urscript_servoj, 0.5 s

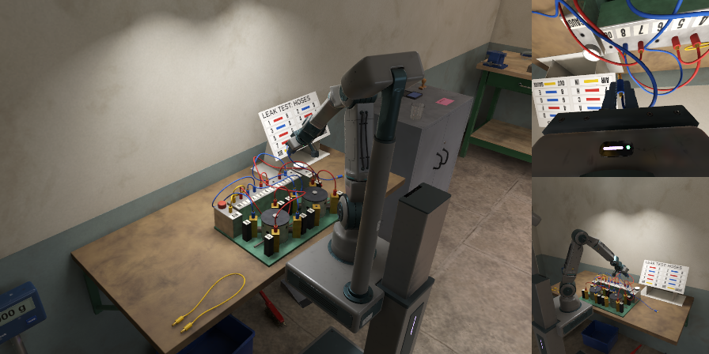R joints 39 14 15 123 41 7 -61, 549 -198 238, 61 -13 -78, 10 99 -9, 13. Torso joints 583. Base. Camera -557 998 1094, 62 -59 -52, -68 -73 1
servoj([0.6734, 0.2435, 0.2558, 2.1545, 0.7122, 0.1261, -1.0614])
rq_move(226)
set_torso([0.583])
set_base([0.000, 0.000, 0.0000])

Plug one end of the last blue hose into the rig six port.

servoj([0.5876, 0.3207, 0.2916, 2.1706, 0.6980, 0.1142, -1.0265])
rq_move(255)
set_base([0.000, 0.000, 0.0003])
